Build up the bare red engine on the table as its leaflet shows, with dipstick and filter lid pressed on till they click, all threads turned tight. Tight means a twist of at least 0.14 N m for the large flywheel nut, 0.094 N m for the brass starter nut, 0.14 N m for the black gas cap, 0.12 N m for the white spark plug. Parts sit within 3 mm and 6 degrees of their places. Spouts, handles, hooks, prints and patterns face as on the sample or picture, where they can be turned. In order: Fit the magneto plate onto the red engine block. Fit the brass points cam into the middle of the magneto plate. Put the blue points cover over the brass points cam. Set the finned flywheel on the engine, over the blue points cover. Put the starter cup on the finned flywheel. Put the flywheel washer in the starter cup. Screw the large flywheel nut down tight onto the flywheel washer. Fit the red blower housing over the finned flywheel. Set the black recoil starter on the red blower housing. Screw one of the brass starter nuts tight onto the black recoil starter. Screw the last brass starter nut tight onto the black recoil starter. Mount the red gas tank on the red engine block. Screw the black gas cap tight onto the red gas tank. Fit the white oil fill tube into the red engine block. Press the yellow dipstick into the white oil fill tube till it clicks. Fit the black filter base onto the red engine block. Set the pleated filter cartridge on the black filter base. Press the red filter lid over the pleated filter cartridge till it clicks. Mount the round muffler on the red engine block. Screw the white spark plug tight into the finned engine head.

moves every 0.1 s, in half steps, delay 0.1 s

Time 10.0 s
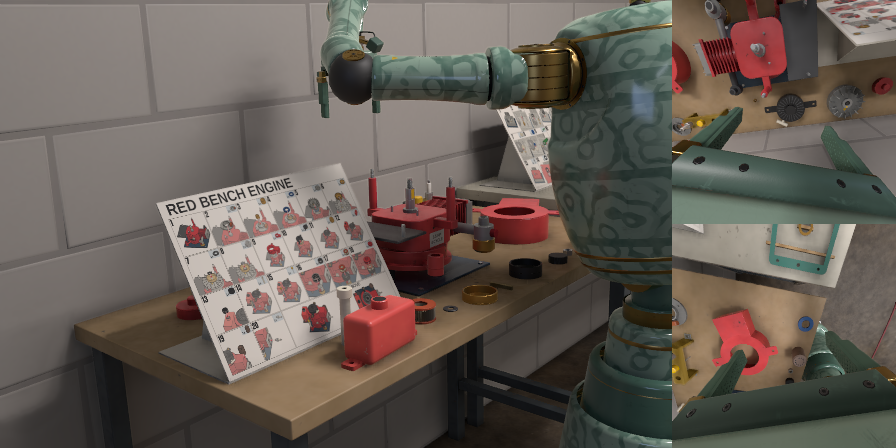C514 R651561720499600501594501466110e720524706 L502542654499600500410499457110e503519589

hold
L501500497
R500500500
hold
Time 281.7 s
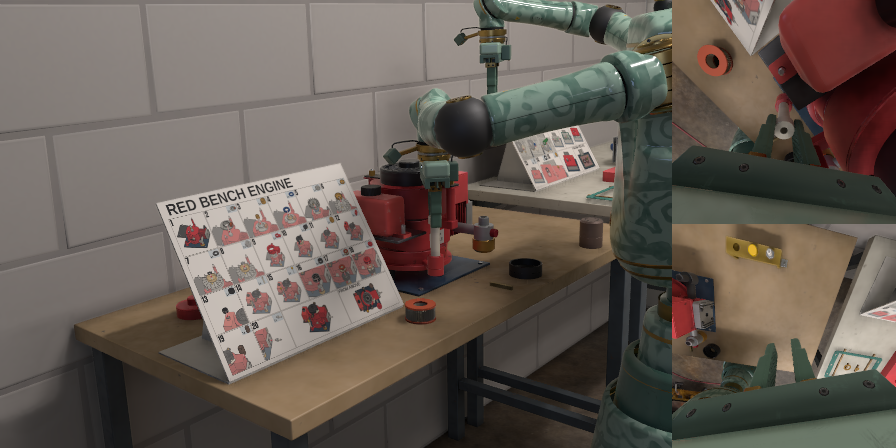C514 R592541729499600500532501595021e663502729 L540594611499600500502500600023e543537538

L500522498
hold
L500500500
hold
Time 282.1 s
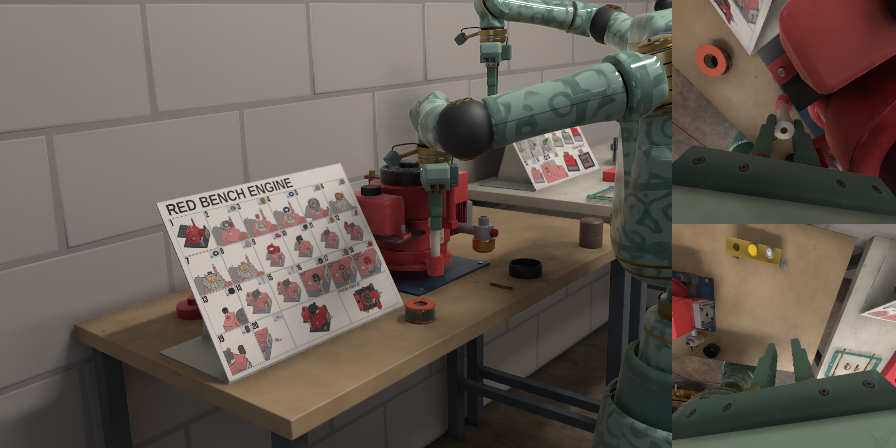C514 R593541729499600500532501595021e663502729 L540594611499600501502500600023e543538538

hold
hold
hold
hold
R484518501500512500503 L500500500500500500511
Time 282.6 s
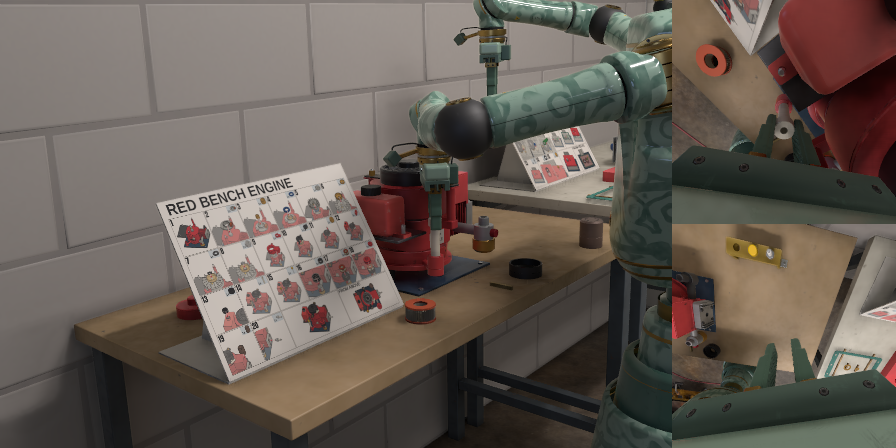C514 R592541729499600500532501595021e663502729 L540594611499600500502500600023e543538539

R463540503500524500509 L500496500
R440562505500536500500 L500478498
R426578506500548500506 L499456496
R417586507500554500500 L493440484500498500500
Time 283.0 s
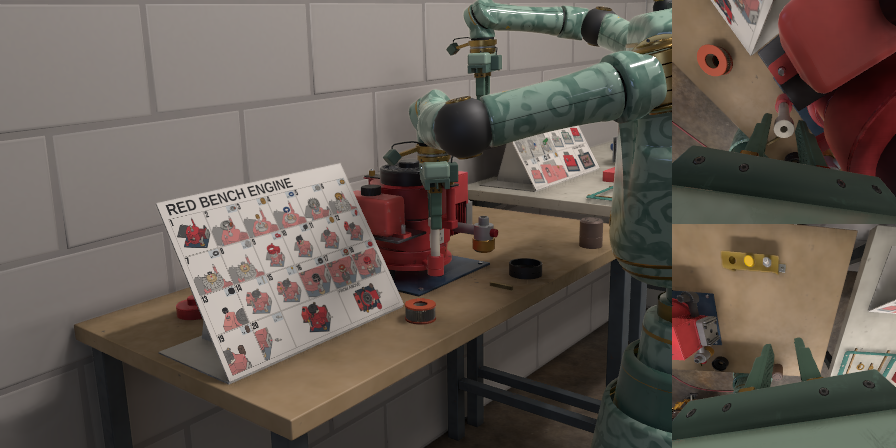C514 R585549730499600499547501588030e657503729 L540593611499600500502500600034e543537538

R415590507502554502506 L488434467500496500500
R413590506502554502500 L476436443500494500500
R413590506502556502500 L468440423500492500500
R413588506502556502500 L464442412498490500500
